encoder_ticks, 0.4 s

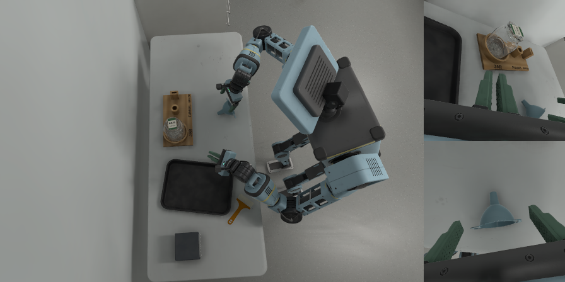R joints 51 66 -30 137 -121 95 47, 399 -317 133, 29 -1 -96, 12 -99 5, 103. L joints 59 10 -36 109 -143 67 28, 555 -37 186, 52 -69 -50, -52 -72 46, 8. Torso joints 409. Base. Camera 649 393 1562, -8 -34 -94, -97 25 -1
2633,2800,1709,3612,668,3124,2582,103,2722,2164,1639,3286,421,2806,2370,8,409,0,0,2048

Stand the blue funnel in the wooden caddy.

2604,2820,1702,3622,680,3134,2605,103,2722,2163,1638,3286,420,2806,2371,9,409,0,0,2048
